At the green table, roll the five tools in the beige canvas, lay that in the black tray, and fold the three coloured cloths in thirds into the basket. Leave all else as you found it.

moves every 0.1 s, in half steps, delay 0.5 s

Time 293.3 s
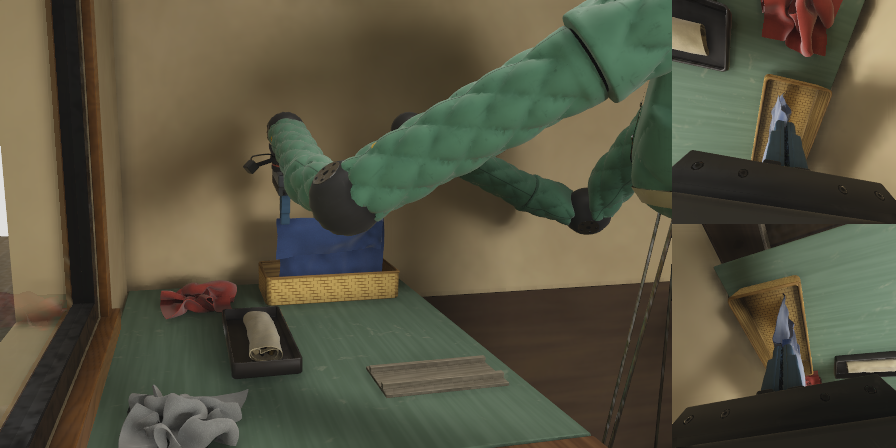C510 R526567635469595508522515404002e659563645 L470569621497599515477485596002e509534493

R498502510502500498500 L496502510
R499502516504502500500 L497500516502500502500
R497502520 L495502518504500502500
R497502522504500500500 L495502520
R495502524 L493502524504500502500
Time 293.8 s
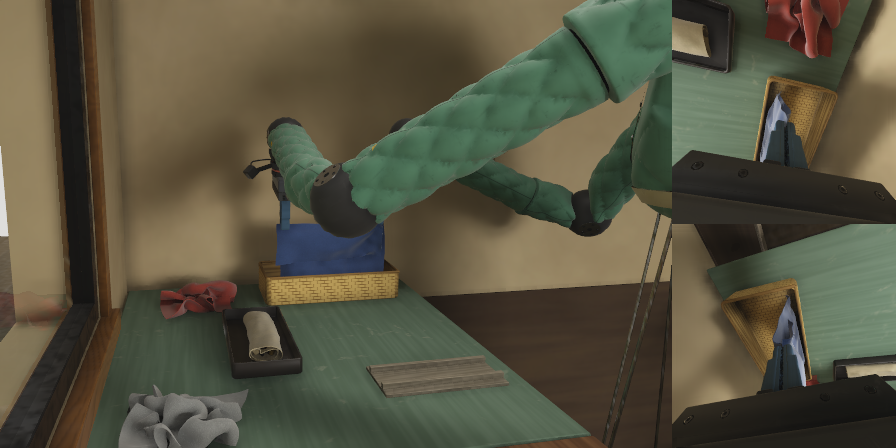C510 R526570635471595507522514403002e659563644 L470572621497599514476486596002e509535493

R495506526504500498500 L493504526504500502500
R493512526506502498500 L493512526504500502500
R493518528506502498500 L493518526504500502500
R493524530506502498500 L493526528506500502500
R494530534508500496500 L493532530506500502500
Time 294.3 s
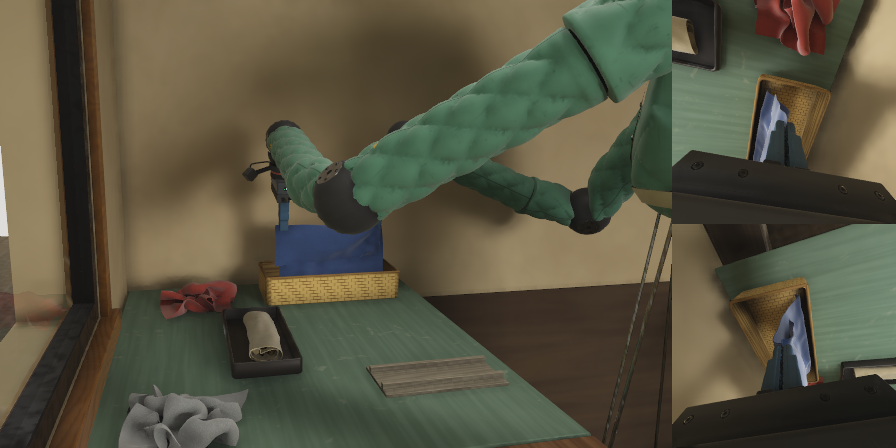C510 R524572641471595509522516404002e659562645 L468574627496599516476483596002e510534498

R493530530508500496500 L491534530506500502500
R493530530506502496500 L493532530
R495528526506502498500 L493528524504500504500
R495526524506500498500 L495524522504500504500
R497522520506500498500 L495522520504500502500
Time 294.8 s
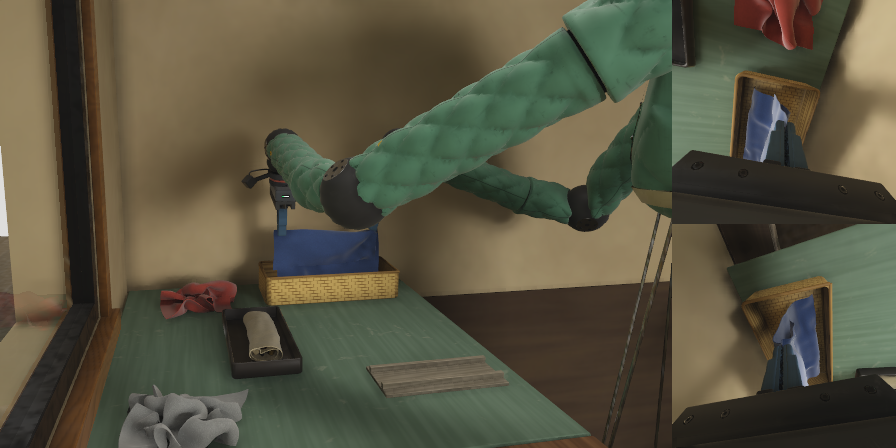C510 R522578649473595514521520404002e659561647 L466580635495598520476480595002e513534505

R497520520504500498500 L495520518504500502500
R497520518504502498500 L495520518
R497520516 L497520516502500502500
R497518514504500498500 L495518514
R499516512 L496516510502500502500
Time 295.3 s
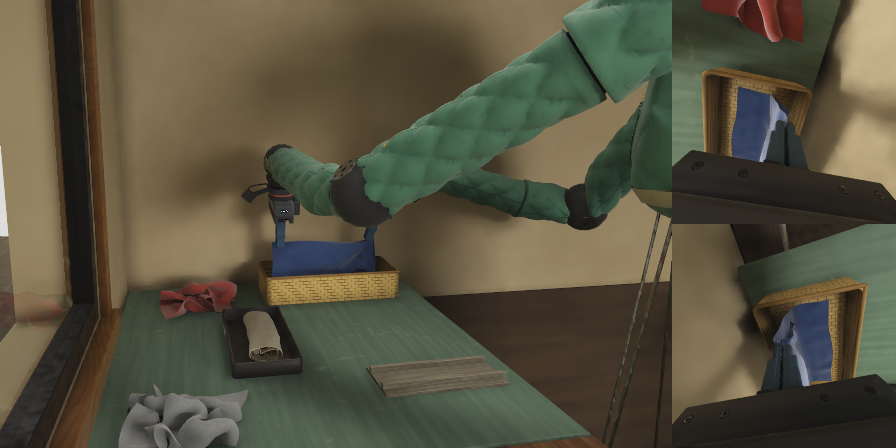C510 R520586656476595518521524405002e658560647 L464588643494597523477476594002e517534512

R498508506502500498500 L498506506
L500500498
hold
hold
R506498490 L501496488502498500500
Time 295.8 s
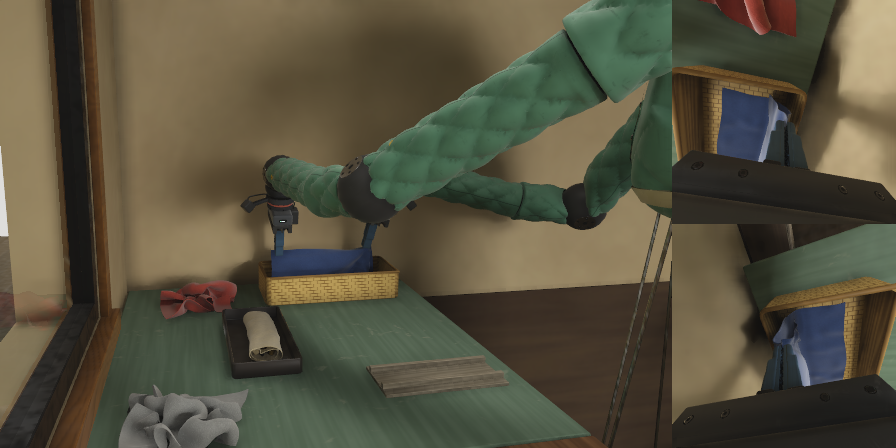C510 R519592661477595521521526406002e657560647 L463594648494597525477475594002e520533518

R507498482498500498500 L505496480
R507500476 L505498474
R507502474498500498500 L507498474500500498500
R509504474498500496500 L505502474
R509504474498500496500 L505502476
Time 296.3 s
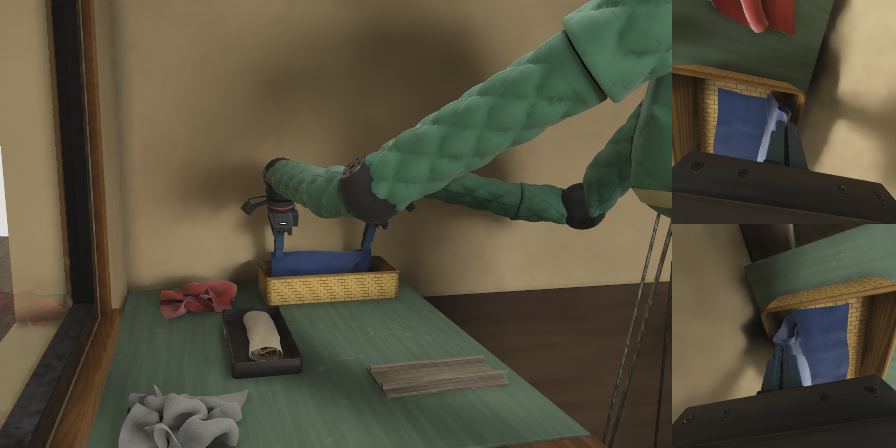C510 R519592661477595521521526406002e657560647 L463595647493597525477474594002e520534517

R507504474498500496500 L505502476
R507506474498500496500 L507504474
R507508474498500496500 L505508472
R509512472498500496500 L505512474
R509514472498500496500 L505512474
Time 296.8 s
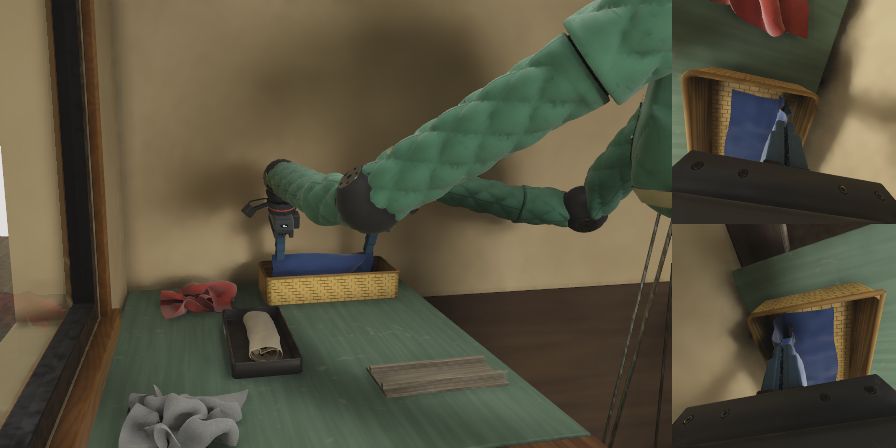C510 R521594655479596519522523405002e657561645 L465596641494597525476474594002e518537510

R507514474498500494500 L505514476
R507516476498500494500 L505516476
R507518478498500494500 L505516478
R507520480498500494500 L505516480
R505522482496502492500 L503518480498500500500
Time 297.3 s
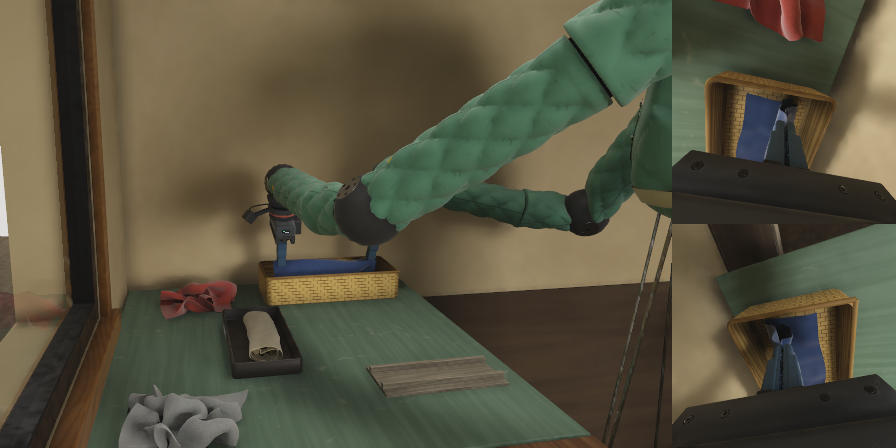C510 R522597649482597516522520405002e658564643 L466598636494597525476474594002e518541504

R505522484496502492500 L503520482
R505522484496500494500 L501520484498500500500
R505520486498500494500 L501520486498500500500
R503520488498500494500 L501518488498500500500
R504520490496500494500 L502518490498500500500
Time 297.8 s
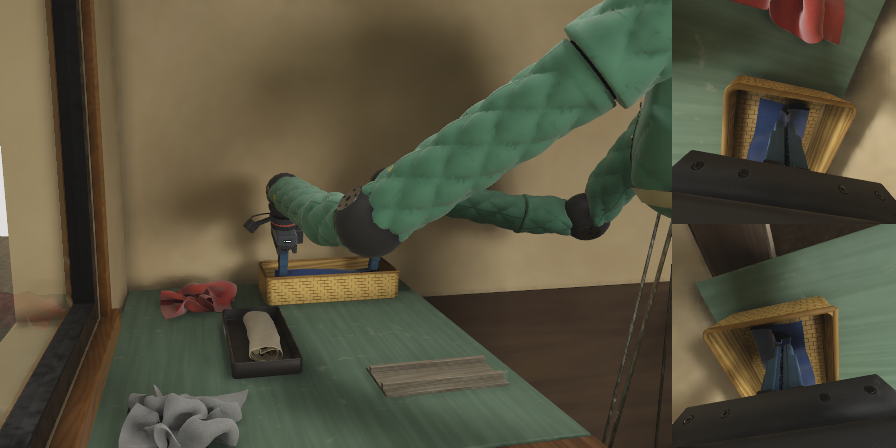C510 R524603643487598514523516404002e657566640 L468604631494597525476474594002e518544499

R504520492496500494500 L500516492498500500500
R504518494498500494500 L500516492496500500500
R502518496498500496500 L500514494
R502510496498500498500 L500508496498500500500
hold
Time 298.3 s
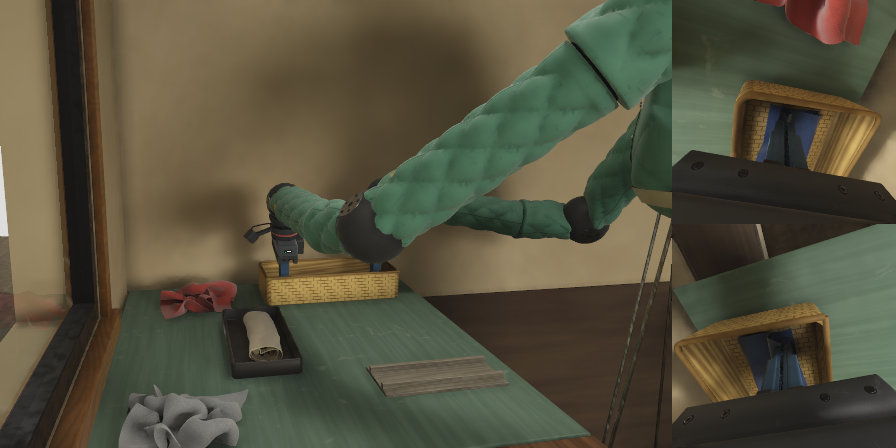C510 R524609640492599510524512404002e655567638 L468609628495597523476477594002e519546498

R502498498500500498500
hold
R502496498500500498514 L500496496500500500514
R502496498500500498510 L502496498500498500510
R500496498500500498518 L502496498500498502514
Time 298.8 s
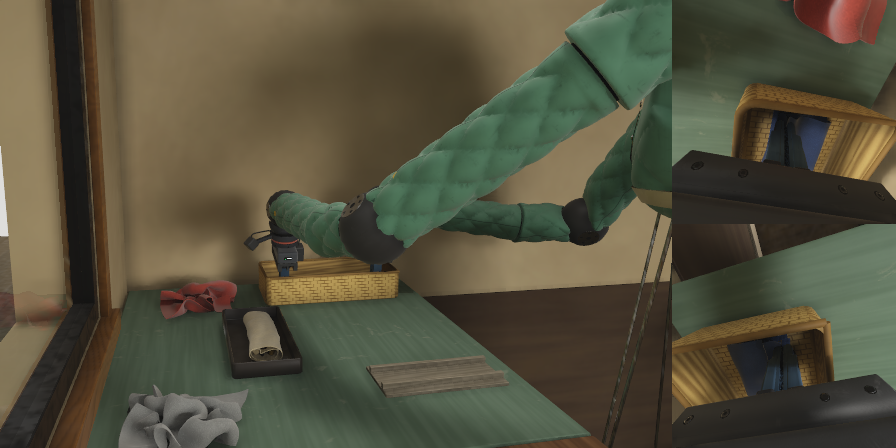C510 R525613640494599508524509403002e654568637 L468613627495598521476479595002e520546499

R498496498 L504496500
hold
hold
L502496498
hold
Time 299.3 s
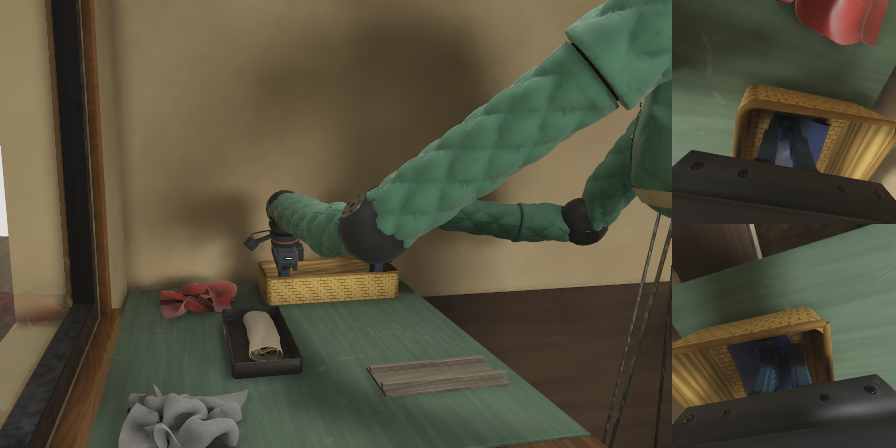C510 R525613640495600508524509403012e654568637 L468613627495598520476479595012e520547499

hold
hold
R500496500500500500504 L500496498500500500505
hold
hold
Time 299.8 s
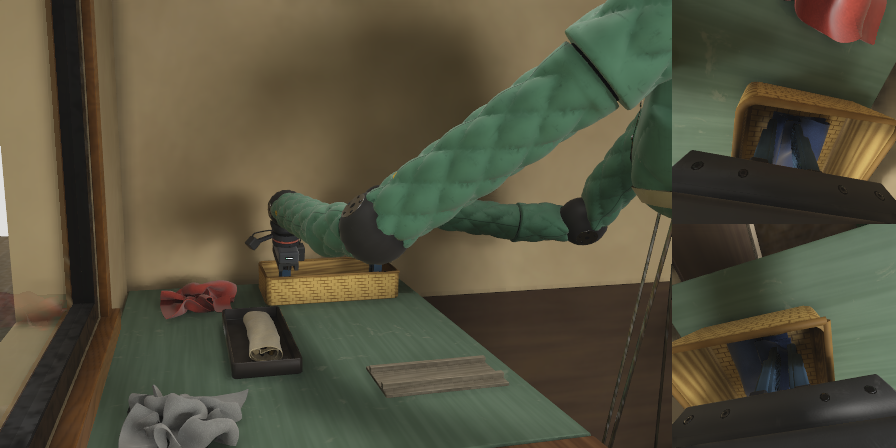C510 R524613640495600508524509403020e654567637 L469613627494598520476479595020e520547499

R502496498
R502494498 L502494498
R502488498500500502500 L502488498
R500482498 L502482496
R500474496500500502500 L502472494498500500500
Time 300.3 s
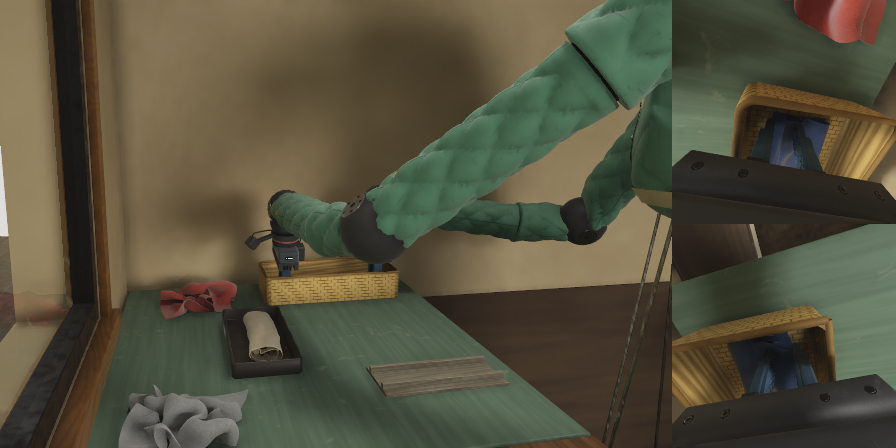C510 R524613640495600507524508403024e653567637 L469613627495598520476479595025e520546499

R500466496500500504500 L502466492
R502462496 L502460494
R502460498498500504500 L502460492498500498500
R500460496498500504500 L502458492
R502462496498500504503 L502462492498500498500
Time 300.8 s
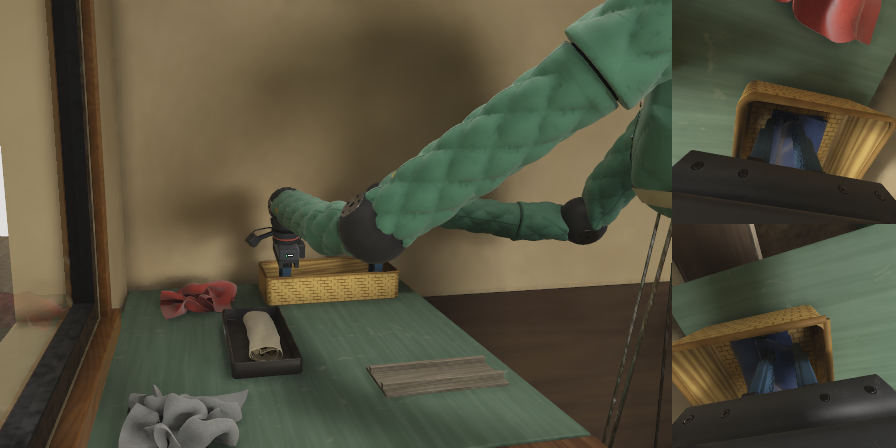C510 R524610640494600507524508403024e654567638 L469610627494598520476480595025e519546498

R502462492498500506500 L504462490
R500460490498500506504 L506460490496500500503
R499458488498500506500 L505458488496500500500
R499456486498500508500 L503458488496500498503
R499456486498500508500 L503456486496500498500
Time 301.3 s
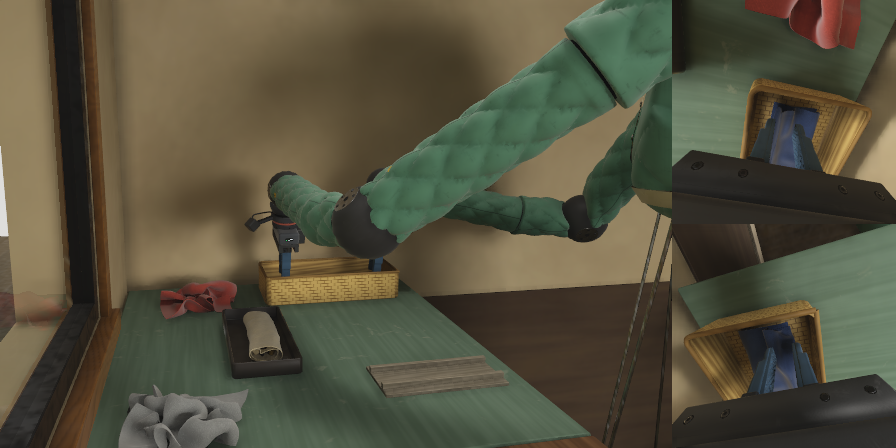C510 R524601639490599506524508403024e655566639 L469600626495598518476481595025e517544497

R499458486498500508500 L505456488496502498500
R500472490 L504472492
R500488494500500502503 L502488496
L502498498
hold
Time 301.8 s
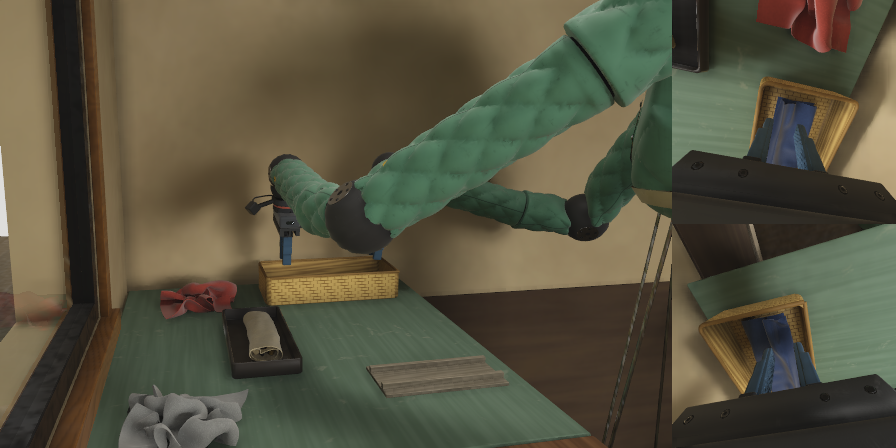C510 R524590637484599505523508403028e656566640 L470590623496599515475485596030e514541495

hold
hold
hold
hold
L500496496
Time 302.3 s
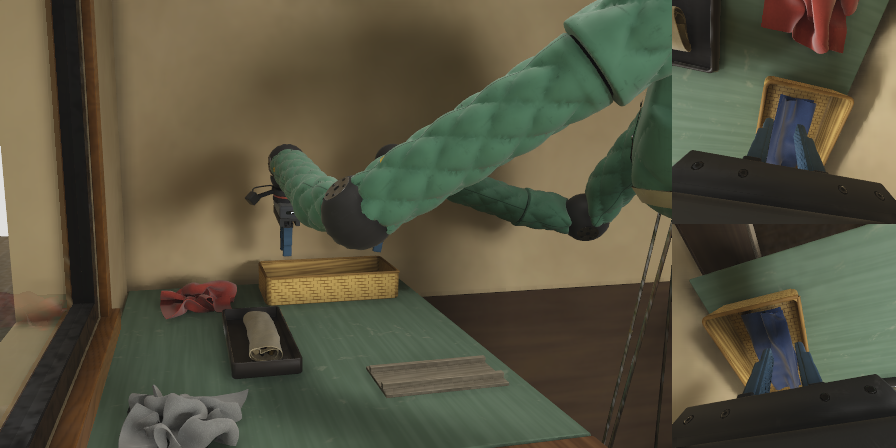C510 R524587636482598504523508403031e656565640 L470587623497599514476486596030e513540495

R500496496 L500496494
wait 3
R493516512498498494496 L504516508494500500496
R485536527495498488500 L507534520490498498500
R483544533495500486496 L507544524490500496496
R485544529497500488496 L505542520490500496496
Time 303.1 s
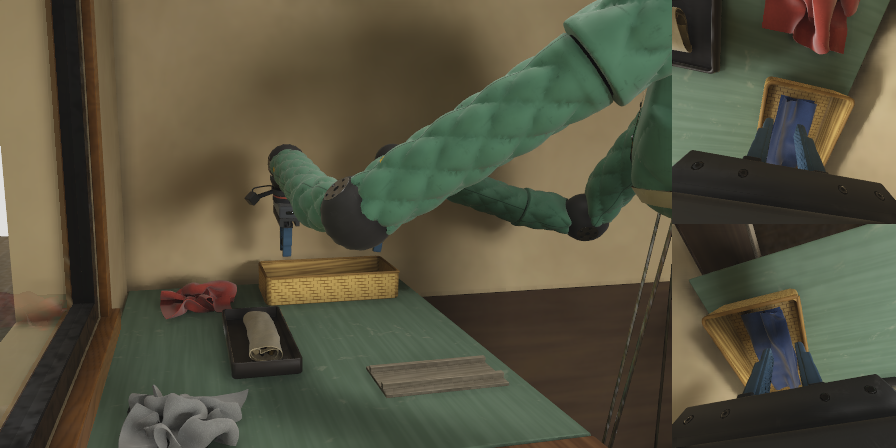C510 R524587636482598504523508403031e656566640 L470587622497599514476486596030e513540494

R487538523498500490500 L505538516492500498496
R493534514500500490496 L507534512494500500496
R494532508500500492500 L504534506494500500496
R496532506500500494496 L504532506496500500496
R496532504500500494500 L502530504496500500496
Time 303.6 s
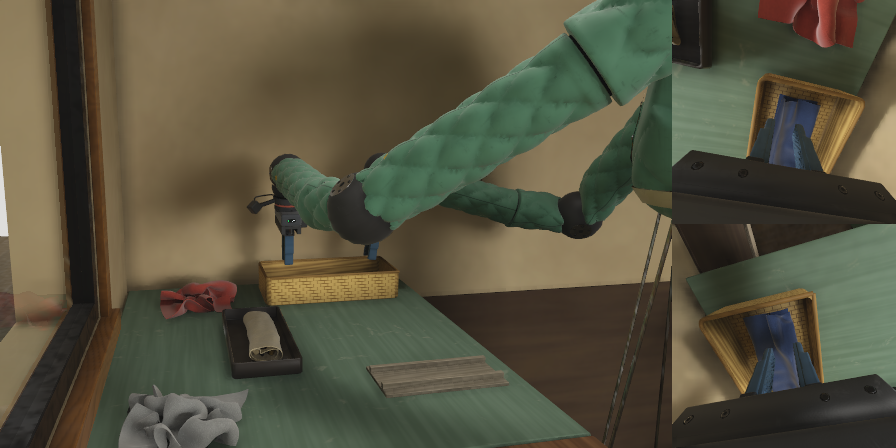C510 R520596642490600501524503403027e651564640 L471596627499600506476494597024e516539503

R498532504500500494497 L502532502
R498530502 L502530502498500498500
R500526500502500498500 L502526500
R500514498 L500514498
hold
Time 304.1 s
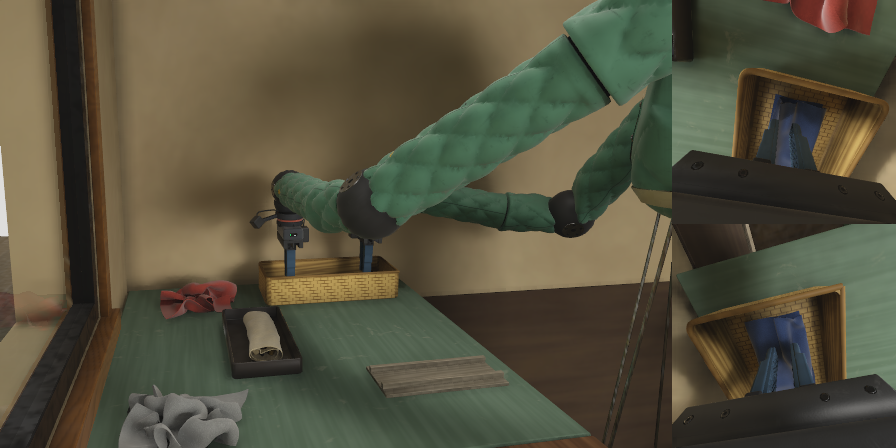C510 R519606645498600500524500403019e646563639 L472606629499600501476499597014e520539511

R500496498500500500500
L502496498
hold
R500500498 L502498498
R500502498 L502502498
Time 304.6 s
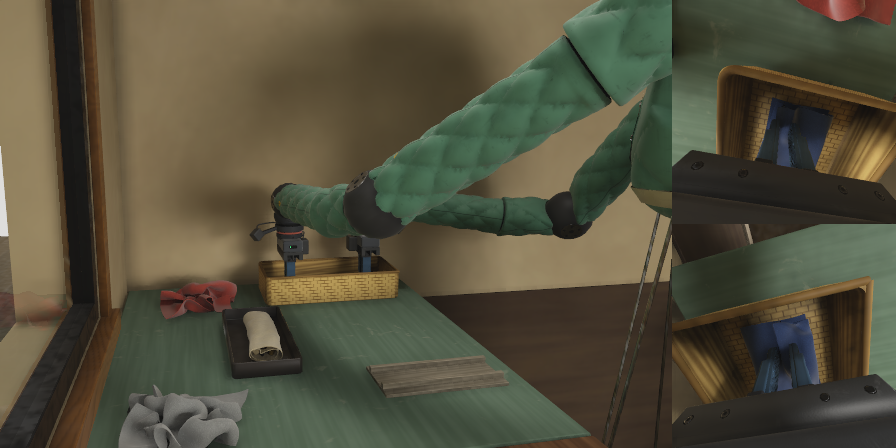C510 R518612646500600500524500403016e645564638 L472612630500600500476500597014e522539514

R502504498 L502504498
R502504498 L502504498
R502496498 L502496496
R500492496
hold
hold
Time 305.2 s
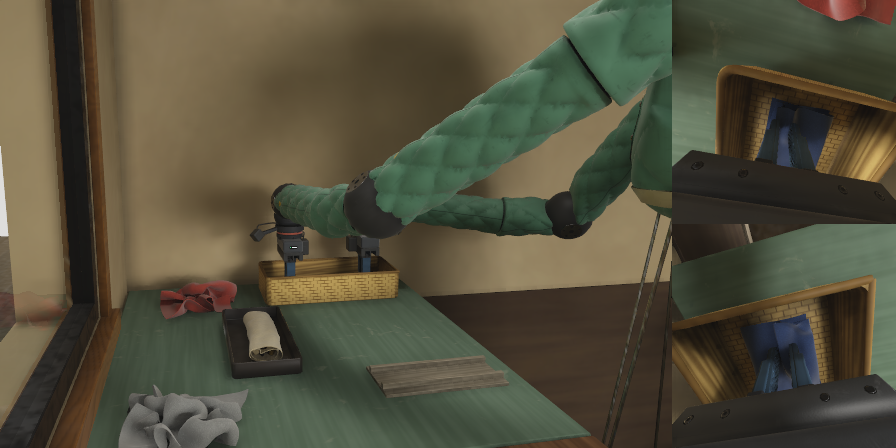C510 R518612646500600500524500403016e645564638 L472612630500600500476500597014e522539514

hold
hold
hold
R500498498
R500502498 L500498498
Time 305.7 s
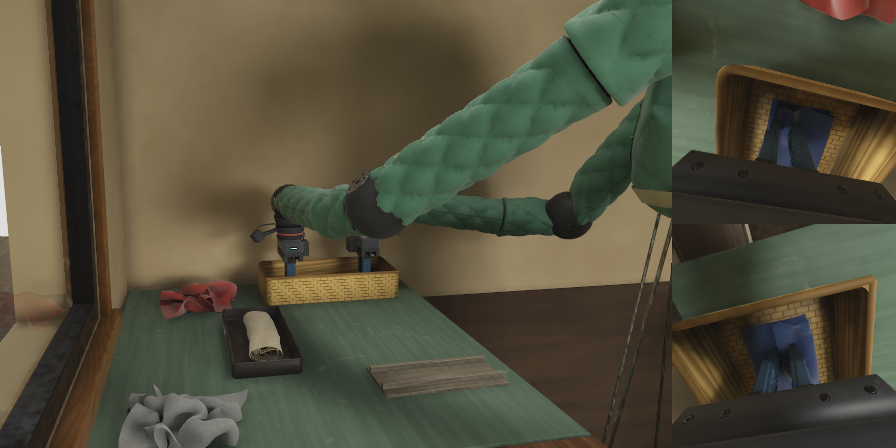C510 R518612646500600500524500403016e645564638 L472612630500600500476500597014e522539514

R500504498
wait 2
R502498498500500500511 L502498496500500500507
hold
R500500500500500500522 L500498498500500502511
R498498502
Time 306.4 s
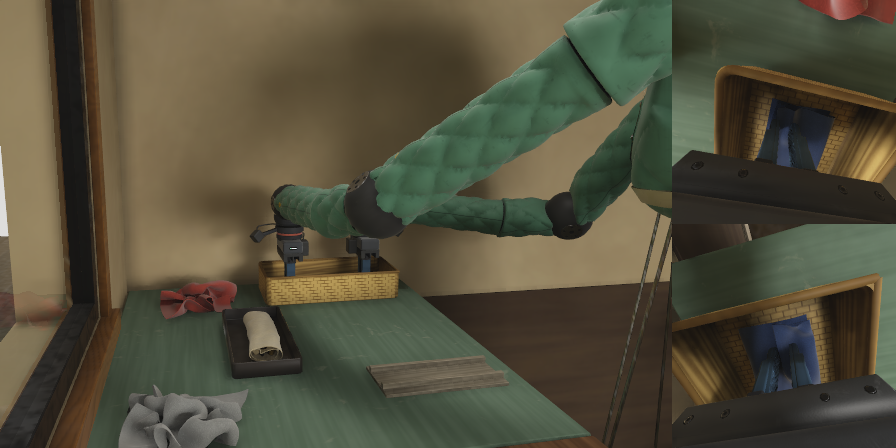C510 R518614646500600500524500403016e645564637 L472612630500600500476500597014e522539514

R500498502500500500510 L502498498500500500507
R500498502 L502498498
R500500502 L502498498
hold
R500498500
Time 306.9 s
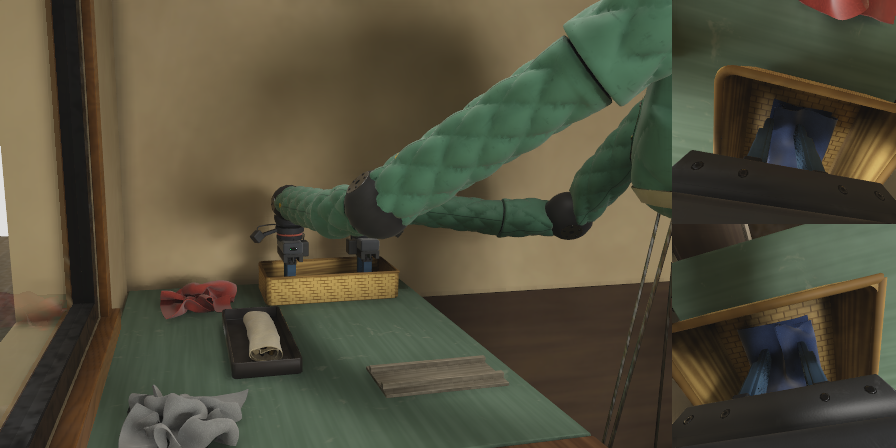C510 R518614646500600500524500403038e645564637 L472613630499600500476500597029e522539514

hold
hold
R502476496502500502500 L502480498502500500500
R502456496504500504500 L502464496504500500500
R502446496504500506500 L500452494506500502500
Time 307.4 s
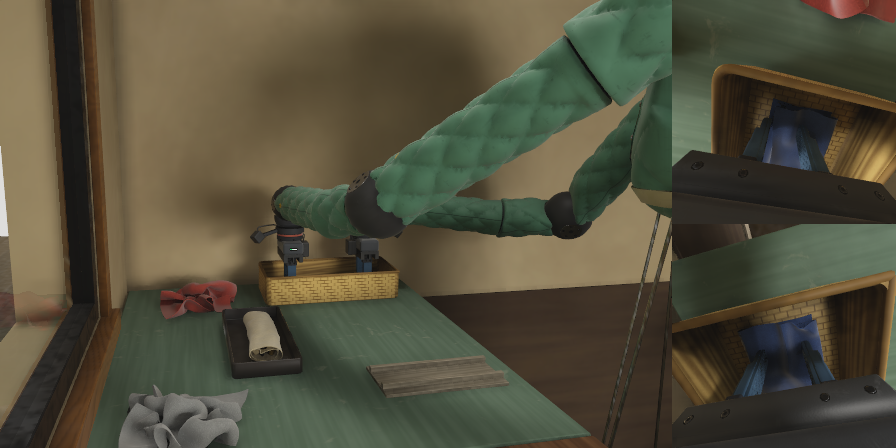C510 R518615647500600500524500403048e645564637 L472613630500600500476500597036e522539515

R502450494504500508500 L500454492506500502500
R504450492504500508500 L500454492506500502500
R504452490502500508500 L502456492506500500500
R505454486502500508500 L501456486504500500500
R507456480502500508500 L501456482504500500500
R509456476502500510500 L501454478506500502500
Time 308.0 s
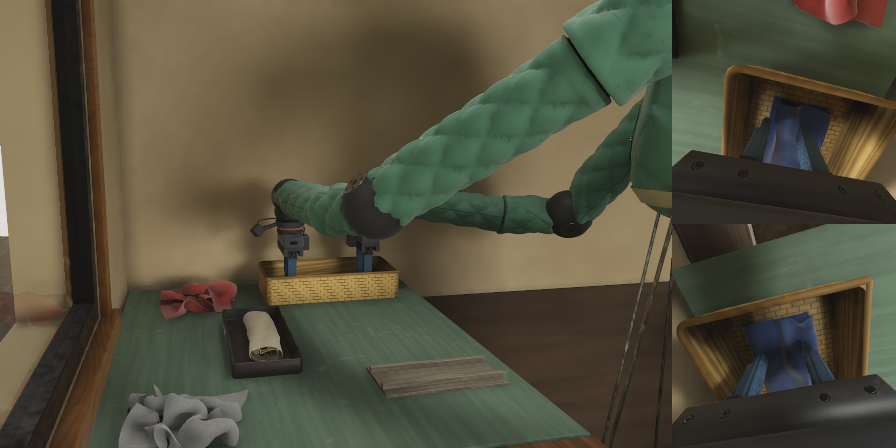C510 R518607647497600502524503403048e647563639 L472607630499600502476497597036e520539510

R511456473500500510500 L501456474
R513458469500500510500 L503456472504500500500
R511460469501500512500 L501458472504500500500
R507474478 L501472480
hold
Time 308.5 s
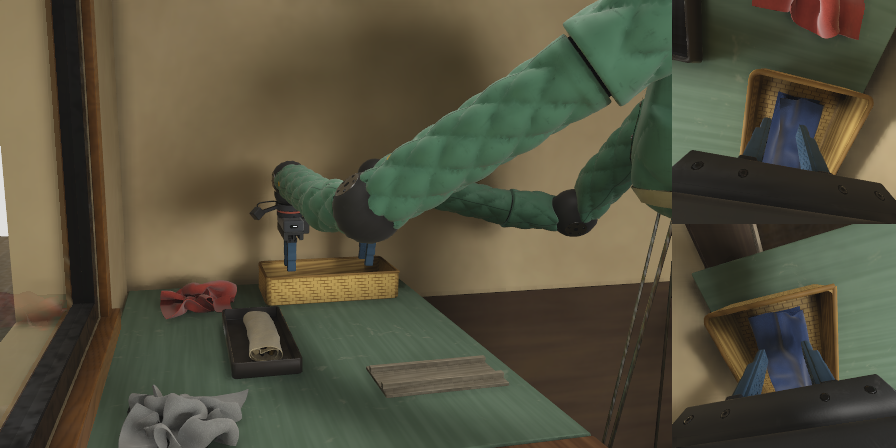C510 R519595644489599505524507403048e651563641 L472596627498600507476493597036e516540502

hold
hold
hold
hold
B502498503
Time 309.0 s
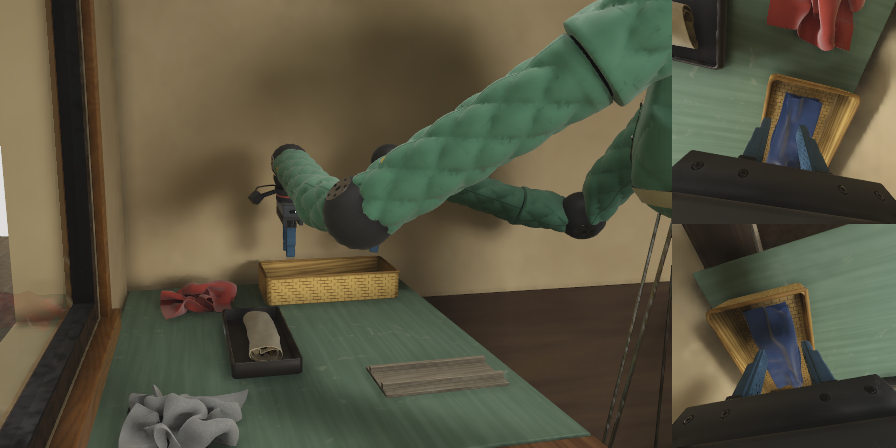C510 R522587638481598505523510403048e655565641 L472587622497599510476490596036e514540496

B507493513
B513487526
B518482537
B522479543
B521479542
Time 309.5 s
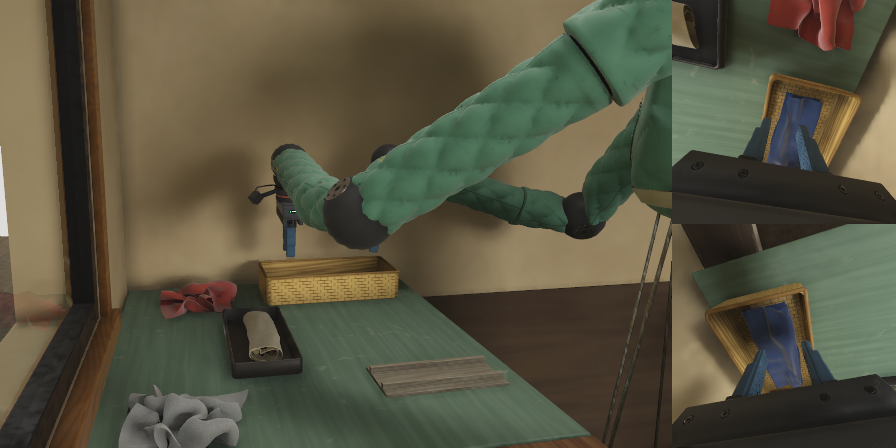C510 R521587638481598505523509403048e654565641 L472587622498599510476490596036e514540496

B518482536
B513487526
hold
hold
L504494496
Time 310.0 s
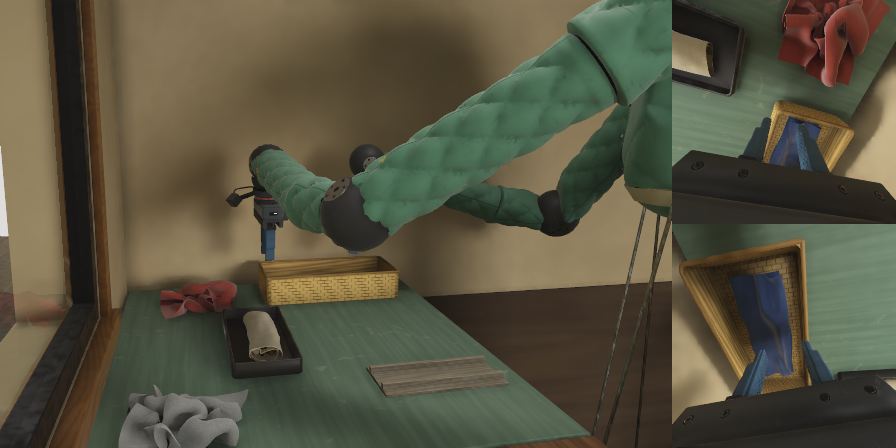C510 R503587632481598503534509406048e633565651 L456587610497600509465490593036e512540489

hold
hold
hold
hold
hold
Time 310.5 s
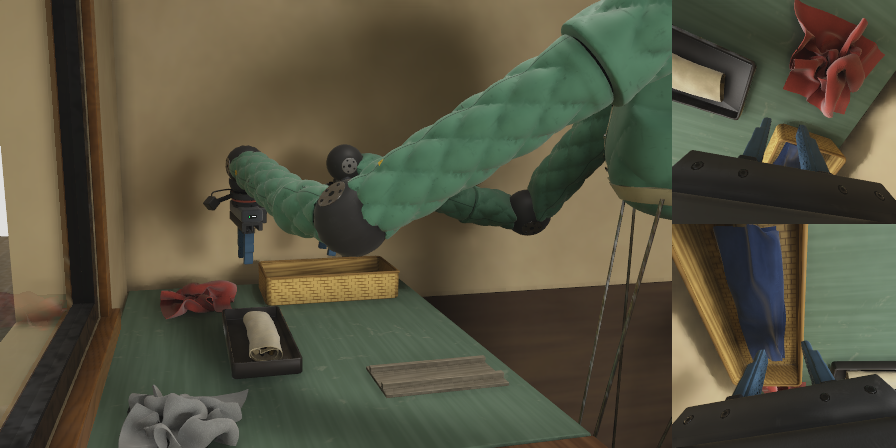C510 R495587627480598502540510409048e625565654 L449587603496599509459490591036e512540486

hold
R465496482498502500500 L477496481504486500503
R427498469498506502500 L451500468506474502500
R406498460498506502500 L434504461508468502500
R412500464498506502500 L440506467510470500500
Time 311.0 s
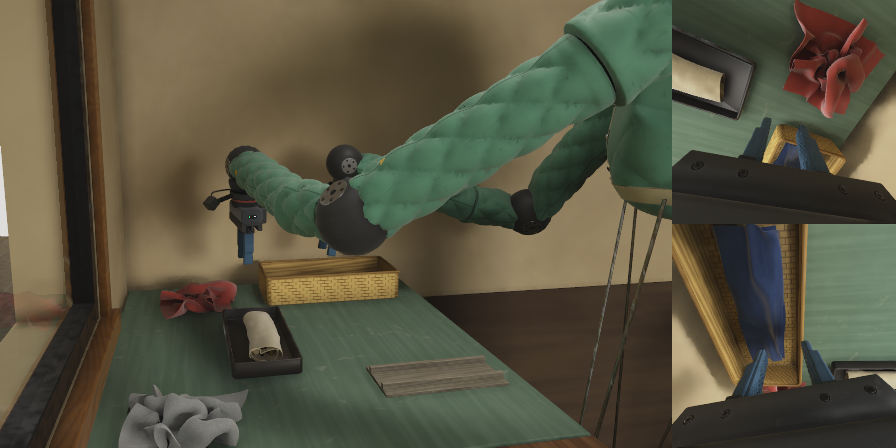C510 R495587628481598501540509409048e625565654 L449587603496599509459490591036e512540486

R418498468496506502500 L447502468508470500500
R425498469496506502503 L451502470508470502503
R435496473498506502500 L455500476508472502500
R441498477498504502500 L459504478506474500500
R443502481498504500500 L461504482506476500500
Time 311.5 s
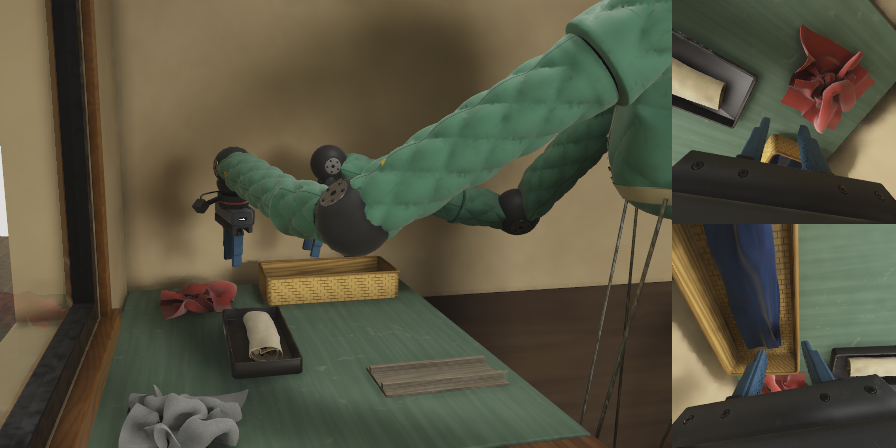C510 R480587622480598500537508407048e610563645 L439588598494599513444486582039e511540483

R447504482498504500500 L465508486506476500500
R451508484498506500500 L467510487506476500500
R455510486 L469508487506478500503
R455512484496504502500 L471510487506480500500
R459516486496504502500 L473512487506480498500
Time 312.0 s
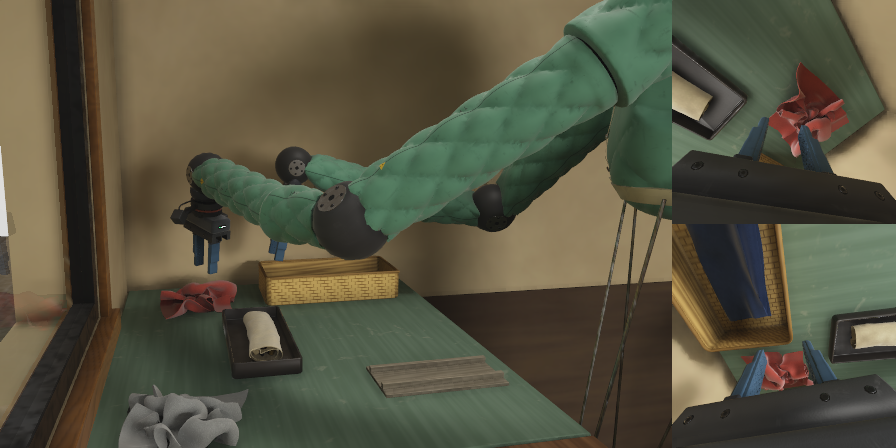C510 R462588615479598498532505405051e595558636 L426590591491598517425482564042e511540482

R461518488498504500500 L476512491506480498500
R465522490498504500500 L478512493506480500500
R469524489498504500500 L482516495504482500500
R474526493498504500500 L484518493504482500500
R478526493 L488516497504484500500
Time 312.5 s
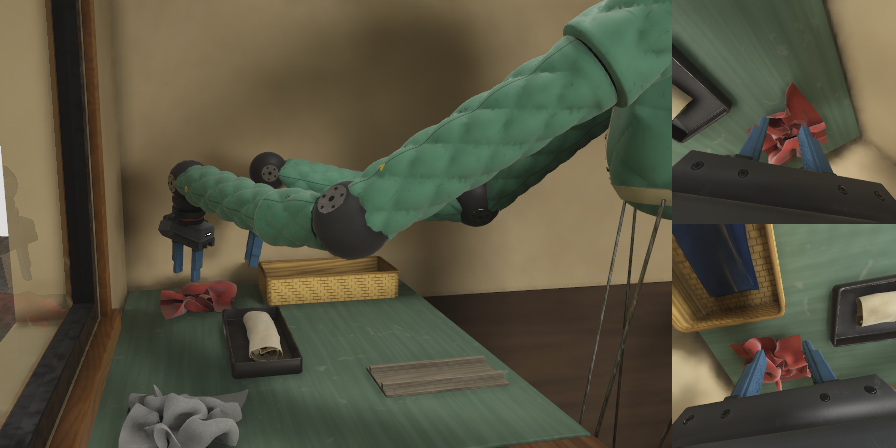C510 R449592611480598497528503404051e584554628 L417594587488597520414479547045e511540483

R486528495498502500500 L492516496504486498500
R494516496 L498508498502492498500
R500502500 L500500498500496500500
R502496502
hold
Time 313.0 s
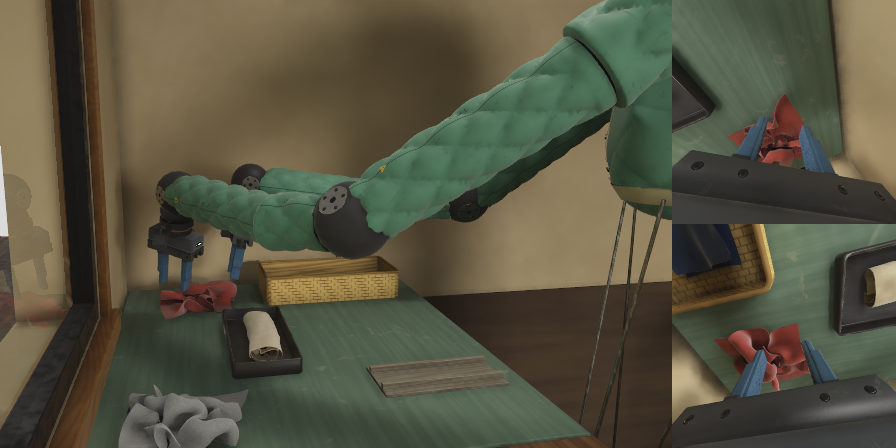C510 R439599608480598495525501403051e577550621 L411598585486596523407479530045e512541485

hold
hold
R502496502
R504496504
hold
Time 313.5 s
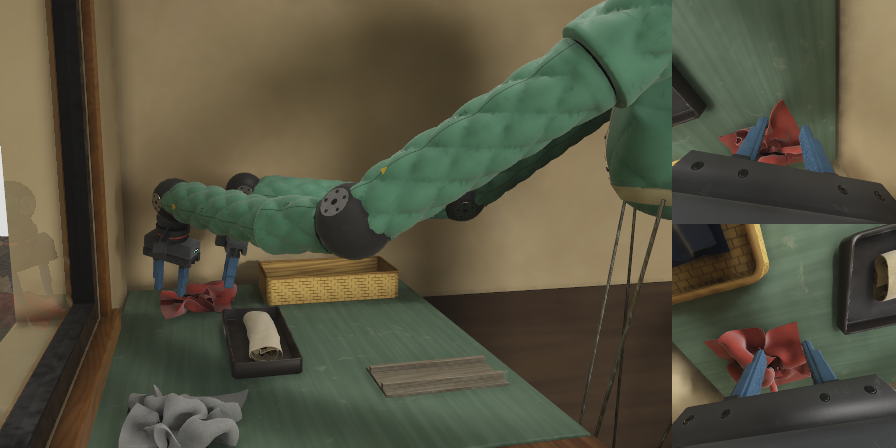C510 R438602607480598495525500403051e576550619 L410601585485596523405480525045e512541486

hold
hold
R500506498497500514496 L506504508494506500497
R498514498493500528500 L509512516488512501496
R500520500493500530496 L511514520488514501500
R498516498493498528496 L511514516488512501495
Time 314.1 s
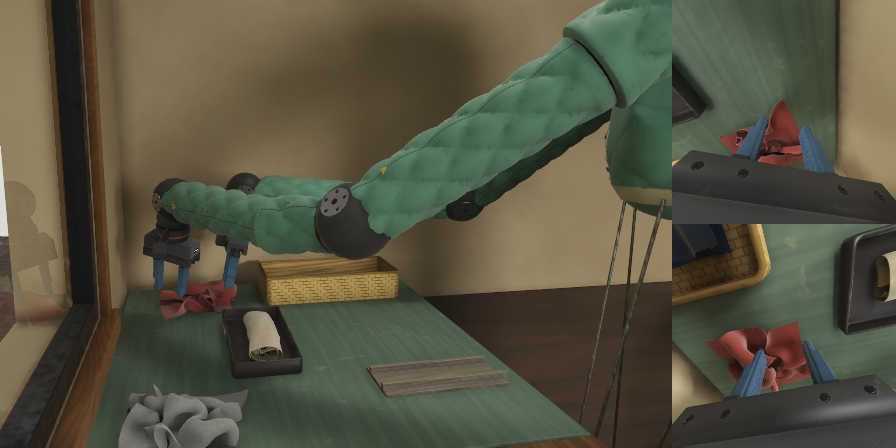C510 R438602608480598495525500403051e576550620 L410601585485596523405480525045e512541486

R498516496495498520500 L510518510490508500500
R500518496497498514496 L508516508494506500500
R498516496498498508496 L506518504496504500500
R500518498 L504518502496500500500
R500514498500498502495 L504520502
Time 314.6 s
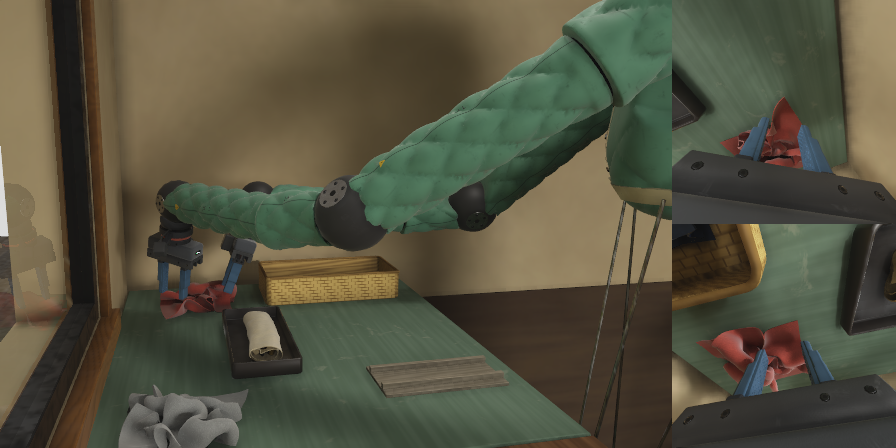C510 R437606607462592491525500403047e585558621 L412604588487598516408482535036e512538492

R502514498 L504520502498500500500
R502514500 L506524502
R502510500 L506522502
hold
R502500500 L502500498500500500500
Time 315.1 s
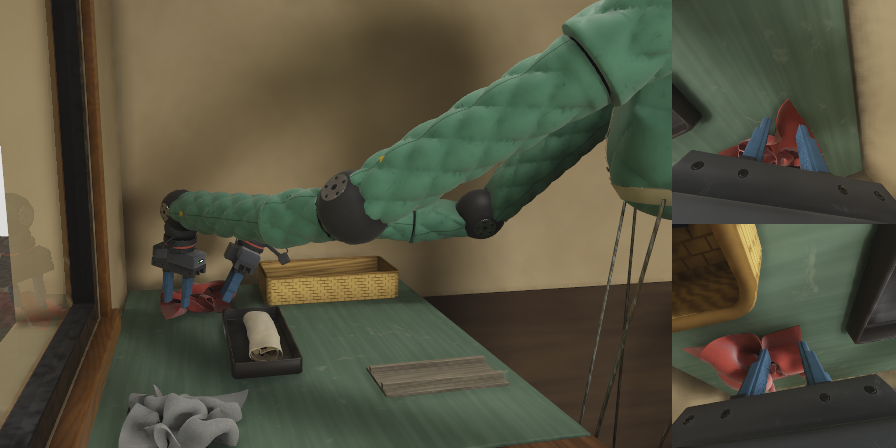C510 R436612606456589488527501404036e588561620 L412610590488598512409484538036e513537497

hold
hold
hold
hold
L504496500
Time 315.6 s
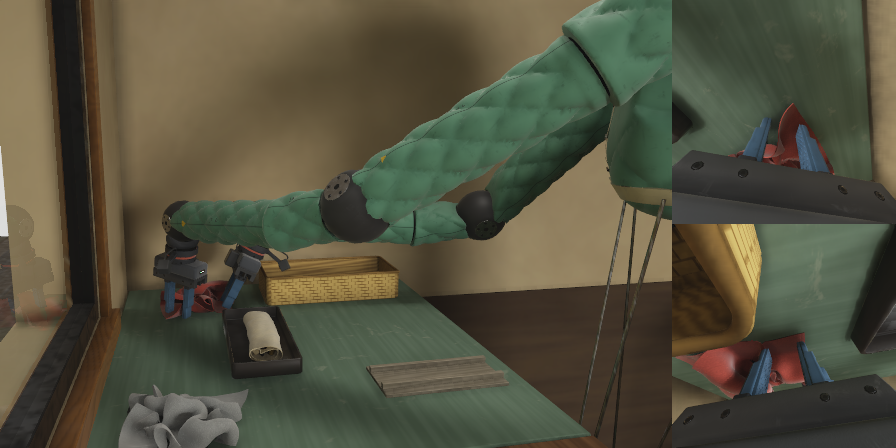C510 R436614606456589488527501404036e588561620 L413615590488599512409484538036e513537500

L504494502
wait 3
R502498498503498488500 L504498498500500500496
R502500498507498476500
R500498498509500472500 L502498498500500500496
R504500500509500474500 L502498498500500500496
R504496500505500482500 L504498500
